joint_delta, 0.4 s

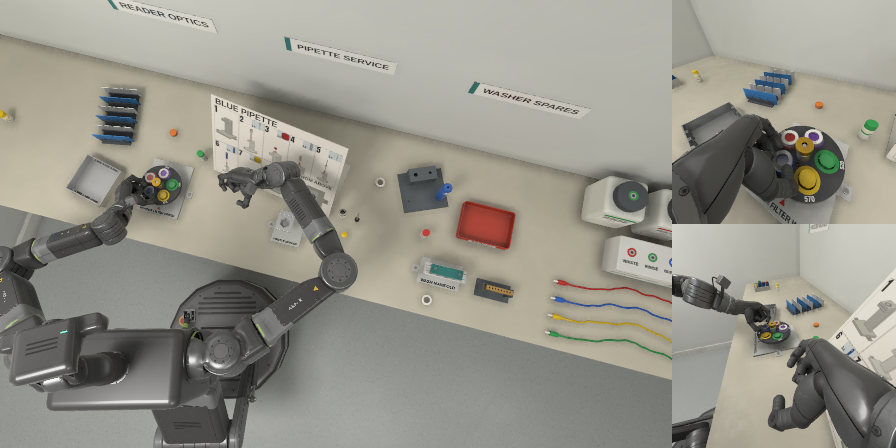R joints 81 57 -80 89 132 -63 -14, 460 -176 143, -48 46 -74, 69 72 0, 29, tips 16 16 107, 16 77 107, 6 43 74, -10 40 66, -22 39 60. L joints 63 41 -75 119 20 -82 121, 512 102 65, 31 -43 -85, -82 -57 -1, 16, tips 17 -25 106, 17 -68 108, 6 -43 74, -10 -40 65, -22 -39 59. Torso joints 253. Base. Camera 150 -481 1357, 18 -1 -98, -2 -100 0

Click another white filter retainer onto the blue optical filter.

Rt500500500i500500500m499500500r500500500l500500500 L498500499499498502501496t500498501i501505500m500500501r500500501l501500501
